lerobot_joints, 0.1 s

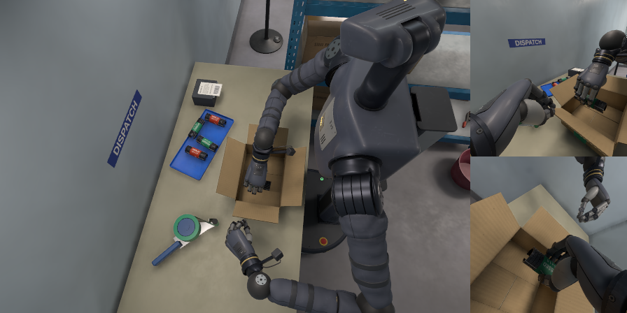R joints 31 17 -69 118 36 -73 -7, 316 92 142, 10 -1 -100, 8 100 0, 31, tips 16 20 124, 21 66 126, 4 65 125, -12 65 122, -27 61 109. L joints -30 48 20 116 113 -58 -36, 354 266 212, -5 -67 -74, -82 46 -35, 0, tips 15 -41 124, 21 -51 126, 4 -49 124, -12 -51 122, -28 -53 110. Torso joints 775. Base. Camera 303 437 1164, 11 -41 -91, -99 -11 -7
{"right_j1.pos": 31.3, "right_j2.pos": 16.7, "right_j3.pos": -69.3, "right_j4.pos": 118.4, "right_j5.pos": 36.1, "right_j6.pos": -73.2, "right_j7.pos": -6.8, "right_grip.pos": 32, "right_thumb_x.pos": 15.8, "right_thumb_y.pos": 19.9, "right_thumb_z.pos": 124.3, "right_index_x.pos": 21.4, "right_index_y.pos": 65.6, "right_index_z.pos": 125.8, "right_middle_x.pos": 3.9, "right_middle_y.pos": 65.2, "right_middle_z.pos": 125.3, "right_ring_x.pos": -12.1, "right_ring_y.pos": 64.6, "right_ring_z.pos": 121.7, "right_little_x.pos": -27.4, "right_little_y.pos": 61.0, "right_little_z.pos": 109.1, "left_j1.pos": -30.3, "left_j2.pos": 48.0, "left_j3.pos": 19.6, "left_j4.pos": 115.9, "left_j5.pos": 113.1, "left_j6.pos": -57.5, "left_j7.pos": -35.5, "left_grip.pos": 0, "left_thumb_x.pos": 14.8, "left_thumb_y.pos": -41.0, "left_thumb_z.pos": 123.8, "left_index_x.pos": 21.2, "left_index_y.pos": -51.0, "left_index_z.pos": 125.7, "left_middle_x.pos": 4.2, "left_middle_y.pos": -49.3, "left_middle_z.pos": 124.4, "left_ring_x.pos": -12.3, "left_ring_y.pos": -51.2, "left_ring_z.pos": 121.7, "left_little_x.pos": -27.8, "left_little_y.pos": -53.2, "left_little_z.pos": 109.6, "t1.pos": 774.8, "forward.pos": 0.0, "left.pos": 0.0, "turn_left.pos": 0.0}

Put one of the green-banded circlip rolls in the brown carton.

{"right_j1.pos": 30.4, "right_j2.pos": 17.4, "right_j3.pos": -69.9, "right_j4.pos": 116.9, "right_j5.pos": 35.6, "right_j6.pos": -70.9, "right_j7.pos": -8.2, "right_grip.pos": 17, "right_thumb_x.pos": 16.9, "right_thumb_y.pos": 58.7, "right_thumb_z.pos": 109.4, "right_index_x.pos": 20.1, "right_index_y.pos": 42.4, "right_index_z.pos": 117.2, "right_middle_x.pos": 4.8, "right_middle_y.pos": 53.4, "right_middle_z.pos": 120.7, "right_ring_x.pos": -11.7, "right_ring_y.pos": 59.3, "right_ring_z.pos": 119.5, "right_little_x.pos": -27.3, "right_little_y.pos": 61.0, "right_little_z.pos": 109.1, "left_j1.pos": -30.3, "left_j2.pos": 48.0, "left_j3.pos": 19.6, "left_j4.pos": 115.9, "left_j5.pos": 113.1, "left_j6.pos": -57.5, "left_j7.pos": -35.5, "left_grip.pos": 0, "left_thumb_x.pos": 14.7, "left_thumb_y.pos": -44.1, "left_thumb_z.pos": 122.6, "left_index_x.pos": 20.5, "left_index_y.pos": -47.7, "left_index_z.pos": 124.7, "left_middle_x.pos": 4.3, "left_middle_y.pos": -48.6, "left_middle_z.pos": 124.0, "left_ring_x.pos": -12.3, "left_ring_y.pos": -51.6, "left_ring_z.pos": 121.7, "left_little_x.pos": -27.8, "left_little_y.pos": -53.2, "left_little_z.pos": 109.6, "t1.pos": 774.9, "forward.pos": -0.1, "left.pos": 0.0, "turn_left.pos": 0.0}
